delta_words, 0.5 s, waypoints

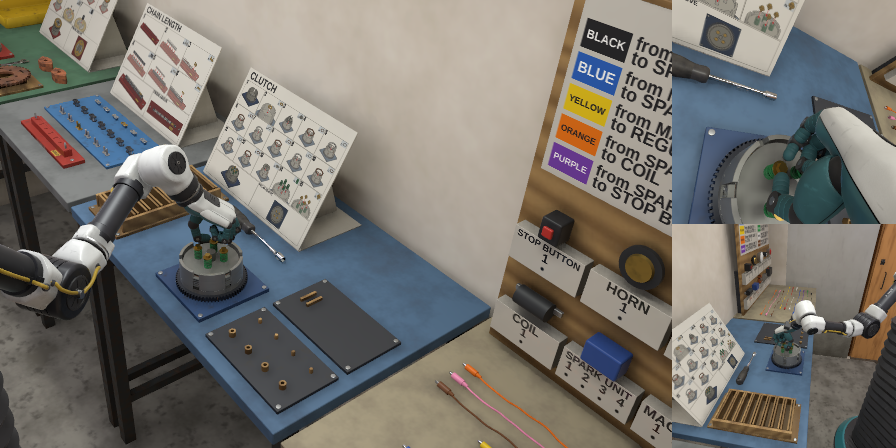R -192 902 1216, -7 100 -2, 97 7 23, 6, tips 18 32 106, 18 62 108, 7 43 74, -10 40 66, -22 39 59. Base. Camera 1852, 4 57 82, 100 -7 0

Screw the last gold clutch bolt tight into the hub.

R right 2 away 4 ccw 67 close 1t500500500i500500500m500500500r500500500l500500500 B500500500
